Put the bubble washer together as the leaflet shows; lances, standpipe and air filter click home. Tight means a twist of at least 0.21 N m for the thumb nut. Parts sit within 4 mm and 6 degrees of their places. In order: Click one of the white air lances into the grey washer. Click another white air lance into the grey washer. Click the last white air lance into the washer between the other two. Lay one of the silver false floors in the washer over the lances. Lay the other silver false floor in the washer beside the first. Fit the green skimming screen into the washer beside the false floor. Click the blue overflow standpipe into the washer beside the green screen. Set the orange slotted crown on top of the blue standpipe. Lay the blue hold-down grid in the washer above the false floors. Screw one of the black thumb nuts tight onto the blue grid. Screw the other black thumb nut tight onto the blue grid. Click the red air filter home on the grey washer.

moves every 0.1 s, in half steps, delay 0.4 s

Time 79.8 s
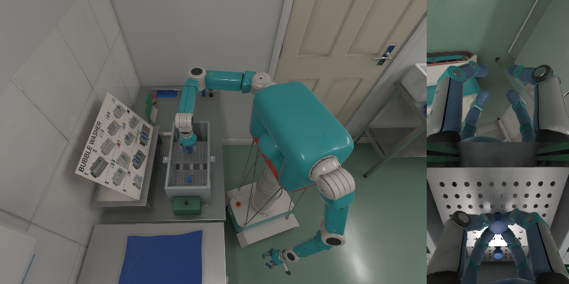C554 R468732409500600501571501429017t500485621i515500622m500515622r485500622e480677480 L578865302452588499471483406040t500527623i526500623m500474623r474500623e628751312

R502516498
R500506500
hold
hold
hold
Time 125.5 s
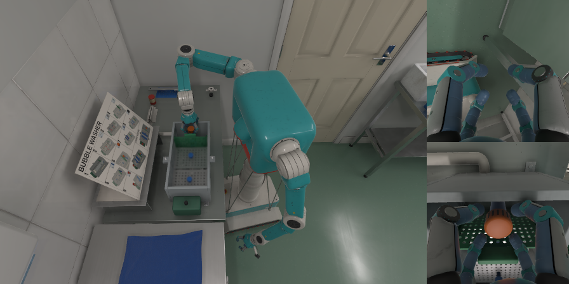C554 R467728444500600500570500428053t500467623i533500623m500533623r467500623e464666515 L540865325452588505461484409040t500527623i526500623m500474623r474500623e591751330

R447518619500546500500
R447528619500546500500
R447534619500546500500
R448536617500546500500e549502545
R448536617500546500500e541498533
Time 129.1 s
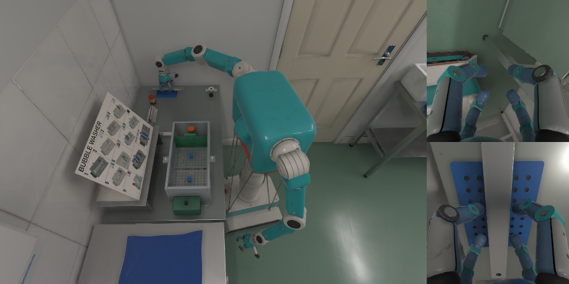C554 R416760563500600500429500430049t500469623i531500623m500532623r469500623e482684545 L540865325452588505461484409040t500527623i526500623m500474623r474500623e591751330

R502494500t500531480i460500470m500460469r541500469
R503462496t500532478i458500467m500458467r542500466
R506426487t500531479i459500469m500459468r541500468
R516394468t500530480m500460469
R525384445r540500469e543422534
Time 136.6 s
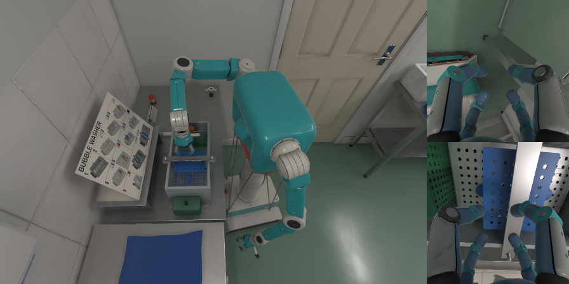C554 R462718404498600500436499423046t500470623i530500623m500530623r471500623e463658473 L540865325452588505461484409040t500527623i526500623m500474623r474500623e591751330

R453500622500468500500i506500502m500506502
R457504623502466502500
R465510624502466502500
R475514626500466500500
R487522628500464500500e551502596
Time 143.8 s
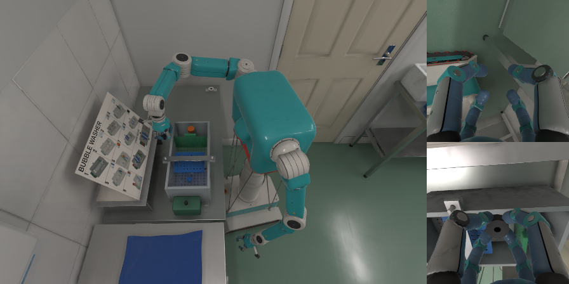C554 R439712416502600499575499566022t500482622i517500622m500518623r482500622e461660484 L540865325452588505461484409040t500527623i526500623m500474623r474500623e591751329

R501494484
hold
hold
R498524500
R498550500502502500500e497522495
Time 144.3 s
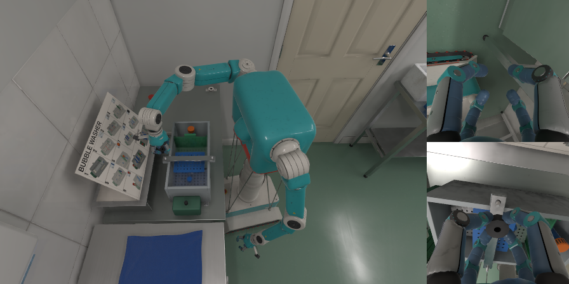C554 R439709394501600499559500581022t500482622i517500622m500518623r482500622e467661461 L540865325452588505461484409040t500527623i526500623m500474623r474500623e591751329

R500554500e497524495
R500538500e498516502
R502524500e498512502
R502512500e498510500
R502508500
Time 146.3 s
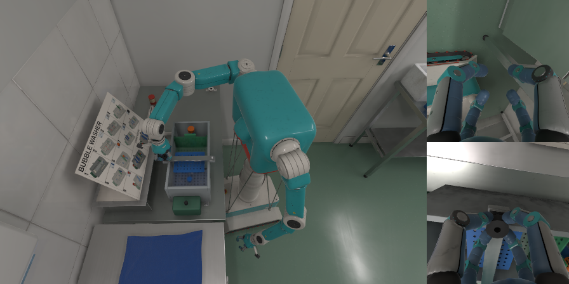C554 R439723394501600500560499580022t500483622i517500622m500518623r481500622e466667460 L540865325452588505461484409040t500527623i526500623m500474623r474500623e591751330

R498500500500602500500t500527481i464500471m499461467e500494500
R498500500502612500500
R498500500502614498500i464500472m499461467r537500470
R498500500502614498500
R498500500502614500500e500496498
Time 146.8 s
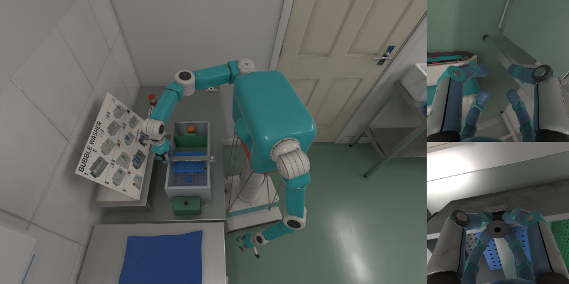C554 R439723394501600500588499548022t500483622i517500622m500518623r482500622e466668460 L540865325452588505461484409040t500527623i526500623m500474623r474500623e591751330

R498500500502616500500
R498500500502616500500e501494496
R496500499502614498500
R496500499502614498500e503492494
R496500499502614498500
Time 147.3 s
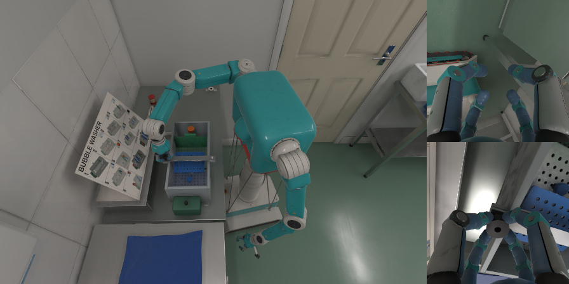C554 R439723394501600500586500448022t500483622i517500622m500518623r482500622e466666460 L540865325452588505461484409040t500527623i526500623m500474623r474500623e591751329

R496500499502616500500
R496500499502616500500i463500471m499461467
R496500499502614498500e503492494
R498500500502614498500
R498500502502614500500t500528481i463500470m499461467
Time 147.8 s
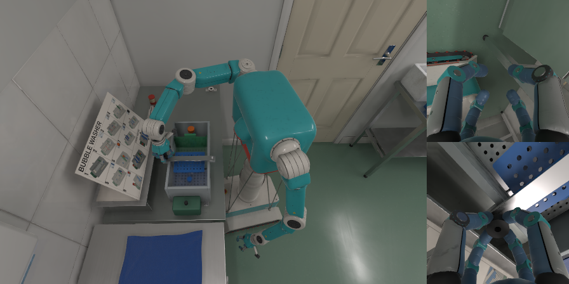C554 R439723394501600501509500400022t500482622i517500622m500518623r482500622e467664459 L540865325452588505461484409040t500527623i526500623m500474623r474500623e591751330

R498500502502614498500
R498500502502614498500t500528480m499460466e503492496
R498500502502614498500
R498500502502614498500
R498502502502614498500e503490494
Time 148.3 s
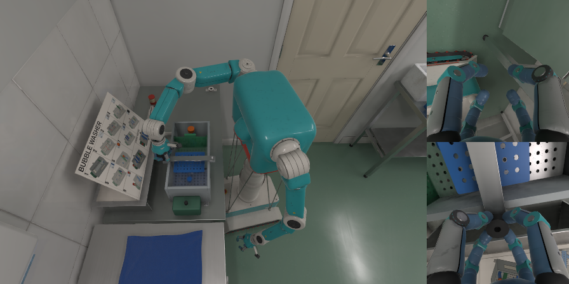C554 R439723394501600500412501452022t500482622i517500622m500517622r482500622e467663459 L540865325452588505461484409040t500527623i526500623m500474623r474500623e591751330

R498502502502614498500
R498500500502616500500m499460466r538500469
R498502500502614498500
R500502500502604498500e503490492
R500500500502588498500
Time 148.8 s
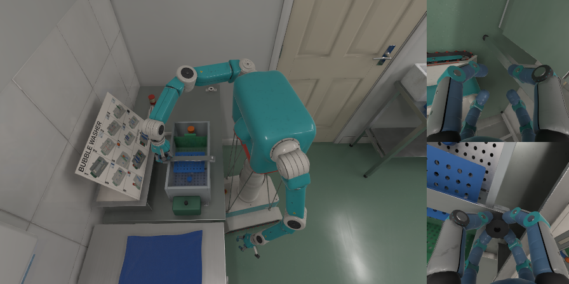C554 R439723394501600500414501552022t500482622i517500622m500517622r482500622e468660458 L540865325452588505461484409040t500527623i526500623m500474623r474500623e591751329

R500502500502566500500
R500502500500546500500
R498500500500526500500
hold
hold
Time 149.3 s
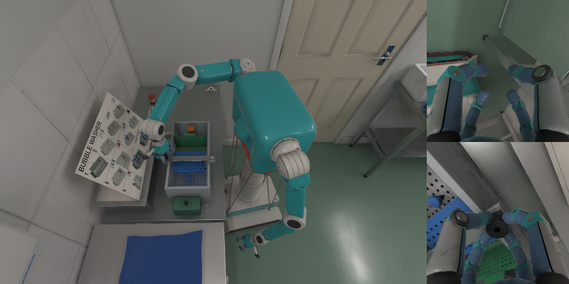C554 R439723394501600500489500599022t500482622i517500622m500518622r482500622e469657458 L540865325452588505461484409040t500527623i526500623m500474623r474500623e591751330

R500498500
hold
hold
hold
hold
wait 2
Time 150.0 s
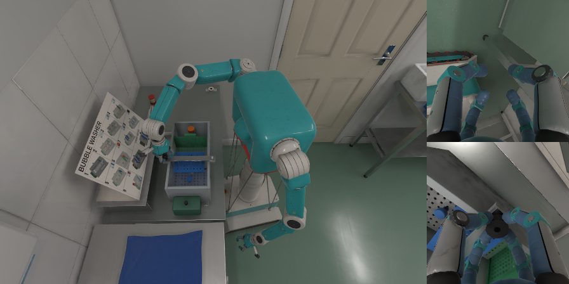C554 R439723394501600501505499600022t500482622i517500622m500518622r482500622e469657458 L540865325452588505461484409040t500527623i526500623m500474623r474500623e591751330

hold
Rt500527481i464500472m499461468r537500471
R500500500t500514493i480500489m499478488r521500489
R498502500500498500500t500499500i499500500m500499500r501500500
R498502500500492500500t500498500i501500500m500501500r499500500
R500502500500482500500t500497500i503500500m500502500r498500500
R500502500498462500500t500497500i503500500m500503500r498500500
R500500500498442500500t500495500i507500500m500506500r496500500
R500498500498418500500m500507500r495500500
R502496500498398500500t500497501m500505500r495500500e500504500
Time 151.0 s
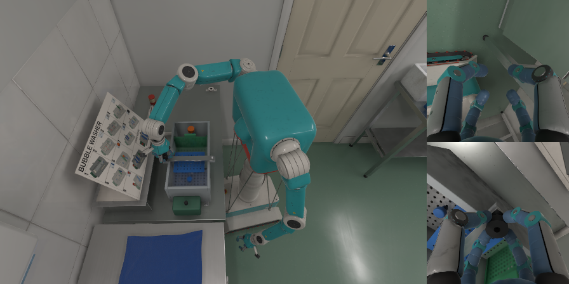C554 R439723394501600500501500600027t500480622i519500623m500520623r479500623e469657457 L540865325452588505461484409040t500527623i526500623m500474623r474500623e591751330

R502496500498388502500t500498501i503500501m500502500r498500500
R502496500498386502500
R502498500498388500500
R502498500498388500500
R502496500498386502500e498504500
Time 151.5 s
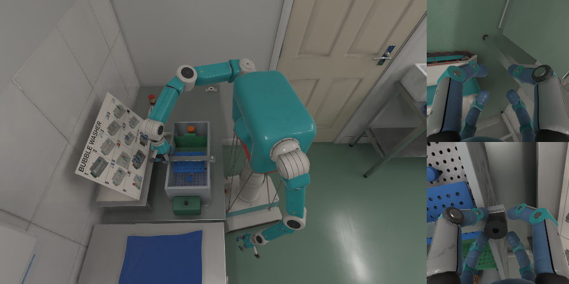C554 R438724394502600500435501576039t500474623i525500622m500527623r473500623e468659458 L540865325452588505461484409040t500527623i526500623m500474623r474500623e591751330

R502496500498388502500
R500496500498388502500
R500498500498386500500e500506500
R502496500498388500500
R502496500498388502500
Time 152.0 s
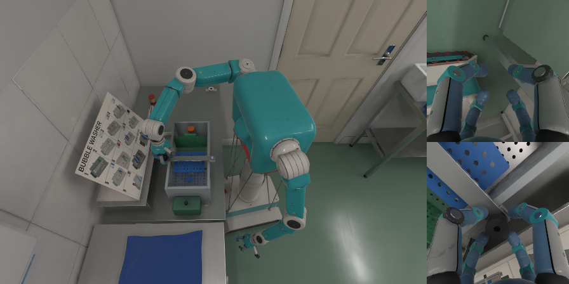C554 R438723394501600501402501482040t500474623i527500623m500527623r473500623e467662459 L540865325452588505461484409040t500527623i526500623m500474623r474500623e591751330

R502498500498388502500
R500498500498386502500e500502502
R502496500498386502500
R502496500498388502500
R500498500498388500500
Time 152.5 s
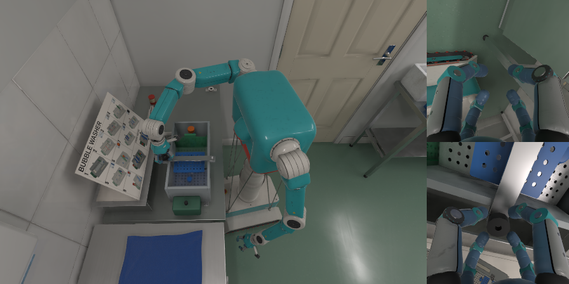C554 R438723394501600501466501406040t500474623i527500623m500527623r473500623e467664459 L540865325452588505461484409040t500527623i526500623m500474623r474500623e591751330

R500498500498388500500e500504498
R502496500498388502500
R502494500498386502500
R502498500498386502500
R500498500498388502500e500502500
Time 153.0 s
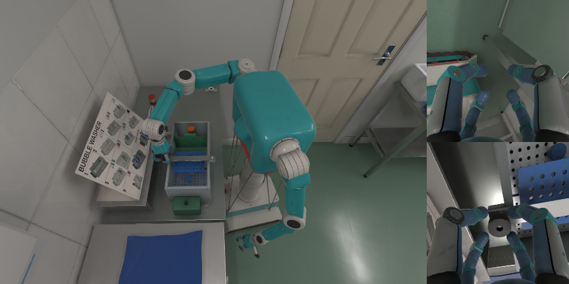C554 R438723394501600500565500424040t500474623i527500623m500527623r473500623e466666460 L540865325452588505461484409040t500527623i526500623m500474623r474500623e591751330

R500496500498388502500
R500496500498388502500
R502498500498390500500
R502498500498400500500e500500500
R502496500498436502500
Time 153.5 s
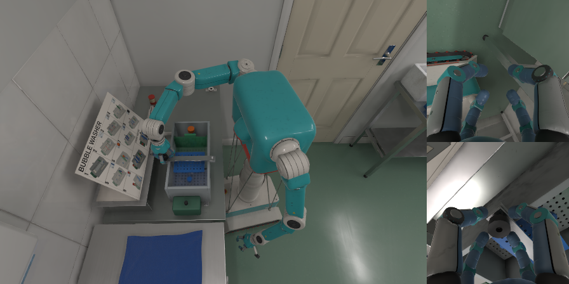C554 R438723394501600500600499508040t500474623i527500623m500527623r473500623e466667460 L540865325452588505461484409040t500527623i526500623m500474623r474500623e591751330

hold
hold
hold
R500498500502502500500t500508500i491500500m500491500r508500500
R502498500502506500500t500504499i494500498m500495498r504500499
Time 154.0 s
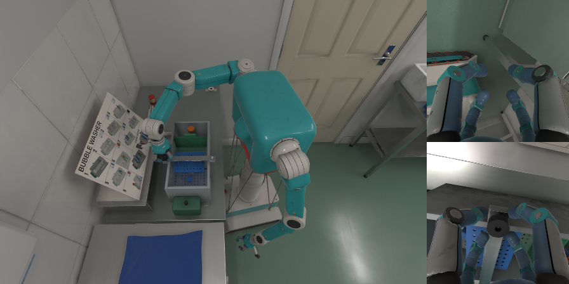C554 R438723394501600500556500583040t500474623i527500623m500527623r473500623e466667460 L540865325452588505461484409040t500527623i526500623m500474623r474500623e591751330

R502498500500512500500t500514494i479500491m500479491r520500492
R500498500500522500500t500505500i495500500m500495500r504500500
R500496500500540500500t500500501i503500501m500503501r497500501
R500496500500560500500t500508496i486500493m500484492r516500492
R500500500502584498500t500521486i469500478m500467477r532500478
R500498500502602498500t500528479i461500466m500459465r540500466e503494496
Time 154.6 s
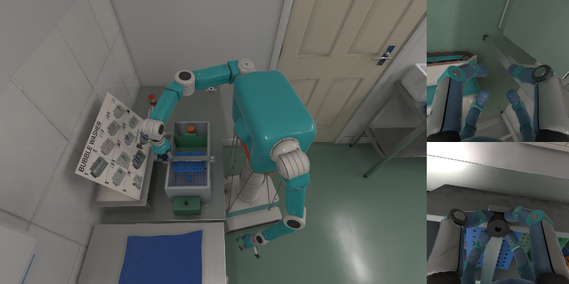C554 R439723394501600501560499580027t500480622i519500621m500521622r479500622e466667460 L540865325452588505461484409040t500527623i526500623m500474623r474500623e591751330

R500496500502610500500t500526481i463500468m500460466r539500468
R500496500502612500500t500525482i463500469m500461467r538500470
R500496498502612500500
R500496498502612500500e502492498
R500496498502612500500
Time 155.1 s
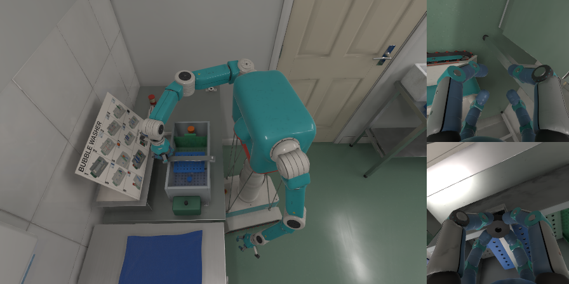C554 R438723394501600501592499538023t500483621i517500621m500520622r481500621e466667460 L540865325452588505461484409040t500527623i526500623m500474623r474500623e591751330

R498496498502614498500
R498496498500614498500e501492494
R498496498502614500500
R498496498502612500500
R496496497502612500500
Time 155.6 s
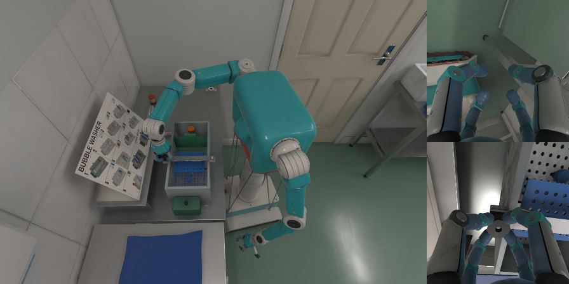C554 R439723394500600501573500432022t500484621i517500621m500519621r482500621e466666460 L540865325452588505461484409040t500527623i526500623m500474623r474500623e591751330

R496496497502614500500i463501468r537501471e503490492
R496496497502614500500
R496496499502614500500
R496496499502614500500
R494496499502612500500e503492494
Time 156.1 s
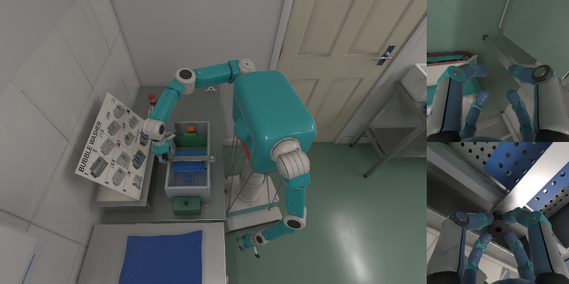C554 R439723394501600501478501402022t500483621i517500621m500519621r482500621e467665460 L540865325452588505461484409040t500527623i526500623m500474623r474500623e591751330

R494496499502612500500
R496496501500614500500i463501468m500462468r537501470e500488498
R496496501500614500500i463501468r537501470
R496496501502612498500i463501468r537501470
R496496501502614498500i463501468r537501470e504490499
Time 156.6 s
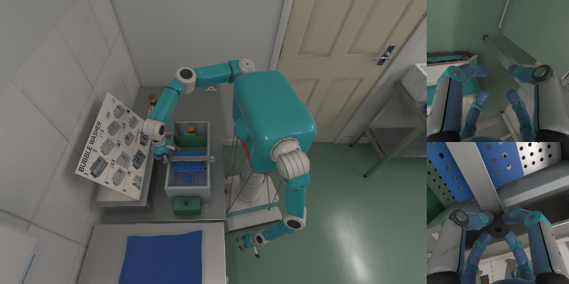C554 R439723394501600501404501471022t500483621i517500621m500519621r482500621e467662459 L540865325452588505461484409040t500527623i526500623m500474623r474500623e591751330

R495496503502614500500i463501468r537501470
R497496504502612500500i463501468r537501470
R497496504502606500500i463501468r537501470e502488498
R497496504502594500500i463501468r537501470
R500496502502558500500i463501468r537502470
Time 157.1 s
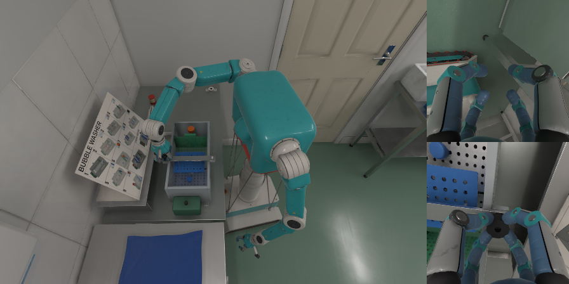C554 R439723393502600501420501560022t500483621i517500621m500519621r481500621e468660458 L540865325452588505461484409040t500527623i526500623m500474623r474500623e591751330

R500496502500522500500i463502468r537502470
Ri463502468r537502470
Ri463502468r537502470
Rt500520488i470501479m500469479r530502480
Rt500507497i488501495m500488495r512501495
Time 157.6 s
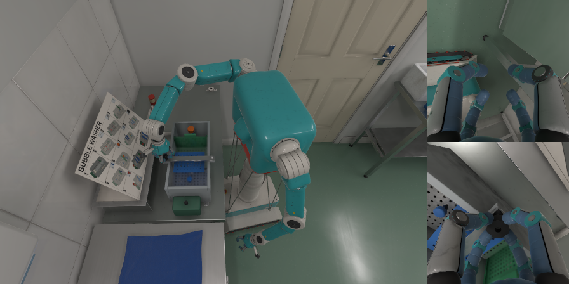C554 R439723393501600500503499600022t500483621i517500621m500519621r481500621e469658458 L540865325452588505461484409040t500527623i526500623m500474623r474500623e591751330

R500496502500498500500t500499500i501500500m500501500r499500500
R500498502500492500500t500498500i502500500m500502500r499500500
R500498502500482500500t500497500i503500500m500503500r498500500
R500498502500462500500t500497500i504500500m500503500r497500500
R502498500498442500500t500494501i507500501m500505501r495500500e498504500
R502498500498416500500t500493501i507500501m500505501r493500501
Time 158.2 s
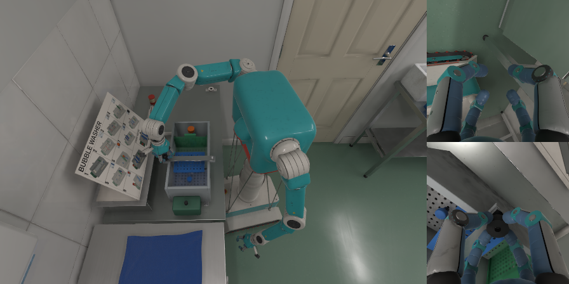C554 R439723393501600500505500600025t500482621i518500622m500520622r480500622e468658458 L540865325452588505461484409040t500527623i526500623m500474623r474500623e591751330

R502496500498398502500i506500501m500504501r495500501
R502498500498390502500i504500501m500503501r498500501e498506502
R500498500498388500500
R500496498498386500500
R502498500498388500500m500501500
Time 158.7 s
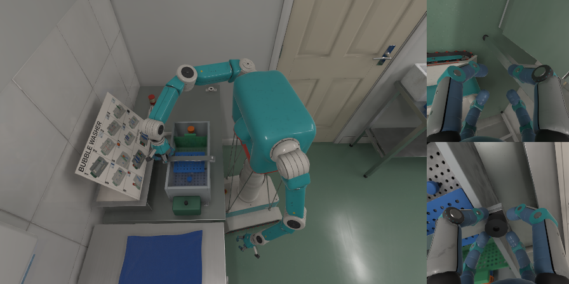C554 R438723394501600500452500588038t500474622i525500622m500526622r473500622e468659458 L540865325452588505461484409040t500527623i526500623m500474623r474500623e591751330

R502498500498388502500e498504500
R502498500498388502500
R502496500498386502500
R502498500498386500500
R500496500498388500500e500504498
